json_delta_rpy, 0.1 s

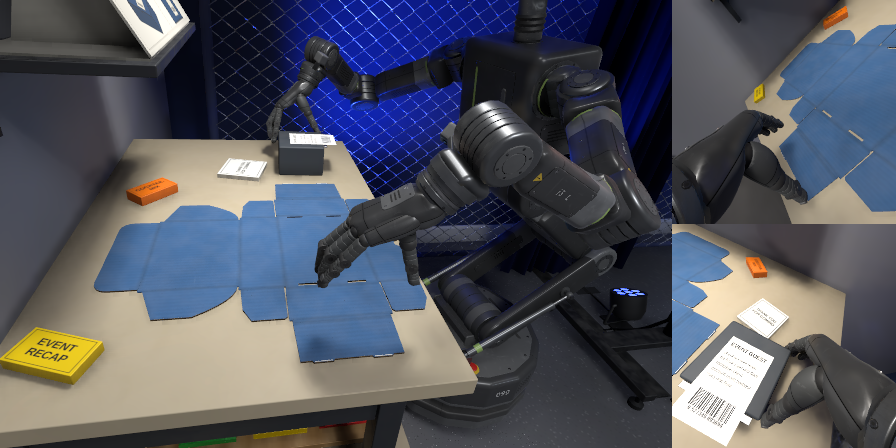R 551 -185 864, -12 34 -93, 98 -10 -17, 96, tips 15 -12 123, 21 106 124, 4 106 125, -13 107 122, -28 104 102. L 605 476 903, 3 -1 -100, -94 33 -3, 96, tips 15 12 123, 21 -106 124, 4 -106 125, -13 -107 122, -28 -104 102. Base. Camera 807 879 1234, -30 -81 -50, -95 30 8

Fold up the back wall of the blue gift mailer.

{"right": {"position": {"x": 2.3, "y": 26.4, "z": 2.3}, "rotation": {"roll": -1.7, "pitch": -0.2, "yaw": 1.2}}, "left": {"position": {"x": -0.5, "y": -1.4, "z": 1.1}}, "base": {"forward": -0.1, "left": -0.2, "turn_left": -0.1}}
